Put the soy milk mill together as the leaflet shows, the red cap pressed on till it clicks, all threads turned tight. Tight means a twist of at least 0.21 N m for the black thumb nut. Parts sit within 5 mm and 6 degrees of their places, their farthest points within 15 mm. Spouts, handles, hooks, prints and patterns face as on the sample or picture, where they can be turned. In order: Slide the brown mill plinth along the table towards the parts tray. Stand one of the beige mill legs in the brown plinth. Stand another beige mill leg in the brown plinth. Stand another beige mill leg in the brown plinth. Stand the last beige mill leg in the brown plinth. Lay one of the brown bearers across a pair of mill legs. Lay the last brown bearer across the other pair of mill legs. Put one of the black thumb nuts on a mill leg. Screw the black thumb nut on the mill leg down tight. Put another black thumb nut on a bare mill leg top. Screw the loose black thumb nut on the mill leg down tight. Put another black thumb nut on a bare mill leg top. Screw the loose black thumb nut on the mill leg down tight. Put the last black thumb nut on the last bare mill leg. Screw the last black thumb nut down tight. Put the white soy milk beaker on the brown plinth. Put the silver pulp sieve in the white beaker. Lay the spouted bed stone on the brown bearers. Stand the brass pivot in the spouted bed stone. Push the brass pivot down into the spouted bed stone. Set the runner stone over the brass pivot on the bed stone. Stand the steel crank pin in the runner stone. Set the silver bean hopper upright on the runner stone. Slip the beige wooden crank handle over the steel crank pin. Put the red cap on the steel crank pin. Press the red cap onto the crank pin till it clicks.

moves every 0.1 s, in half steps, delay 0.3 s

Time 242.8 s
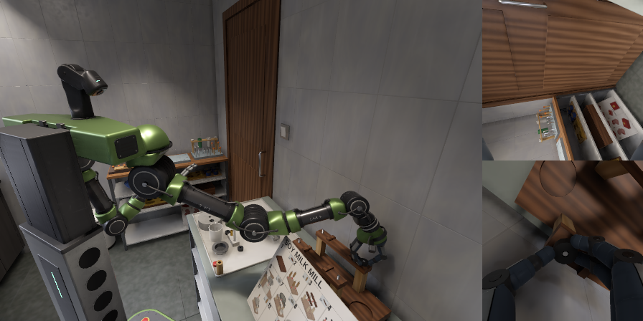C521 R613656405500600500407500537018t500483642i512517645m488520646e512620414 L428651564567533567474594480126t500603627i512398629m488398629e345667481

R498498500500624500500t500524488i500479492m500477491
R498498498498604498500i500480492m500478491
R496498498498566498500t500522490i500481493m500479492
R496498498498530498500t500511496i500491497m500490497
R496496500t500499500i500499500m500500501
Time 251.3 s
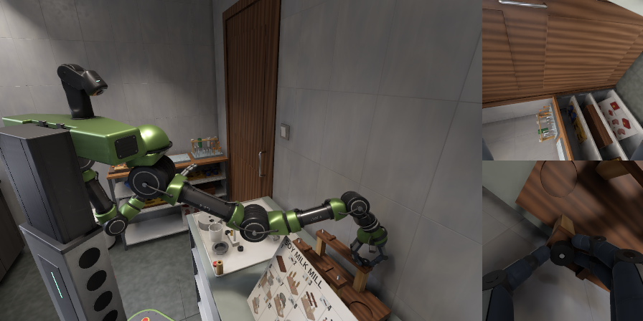C521 R613656405500600500407500537020t500479644i512514644m488519645e512620414 L428651564567533567474594480126t500603627i512398629m488398629e345667481

R494498502500596500500t500525488i500488495m500475490
R496498502500620500500t500523489i500490496m500476490
R496498502500614498500t500522491i500493498m500477491
R496498500498582498500t500520491i500495498m500478491
R496498498498544498500t500512496i500497499m500486496
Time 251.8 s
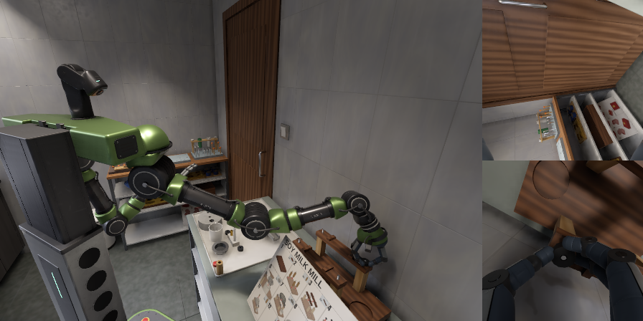C521 R613656405499600501425499566014t500482643i512508643m488519645e515613417 L428651564567533567474594480126t500603627i512398629m488398629e345666481

R496496498498518500500t500502499i500499499m500497499
R496496498498492500500t500498500i500501500m500501500
R498496500498454500500t500497500i500503500m500501500
R498498500500418500500i500503500m500501500
R496498500500392500500
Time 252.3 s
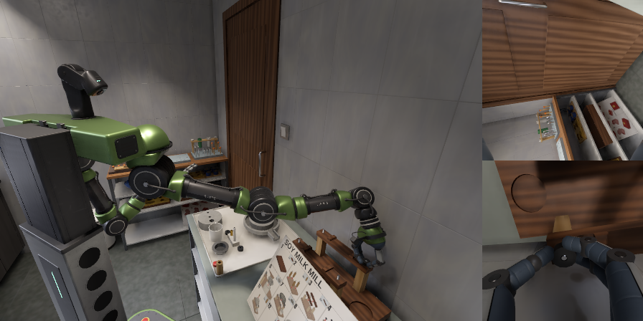C521 R613656405500600500460500591017t500481643i512509643m488521646e519604419 L428651564567533567474594480126t500603627i512398629m488398629e345667481

R496496498500386498500t500501500i500500499m500499500
R498496500500412498500i500499500
R498496502500448498500t500503499
Rt500504499
hold
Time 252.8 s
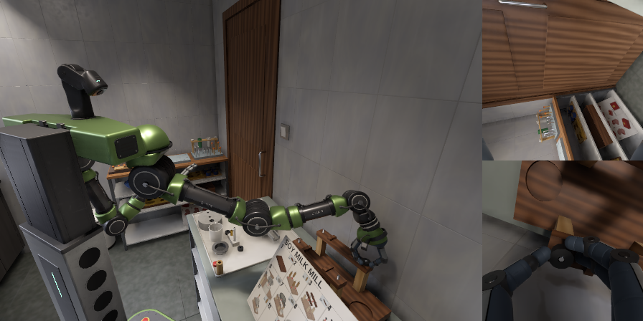C521 R613656405500600500411500545021t500477644i512511643m488521646e512619415 L428651563567533567474594480126t500603627i512398629m488398629e345667481

Rt500505499
Rt500497502i500509504m500498501
Rt500509498i500498501m500491498
Rt500523491i500487495m500481493
R496498500500500500500t500533483i500476488m500475488
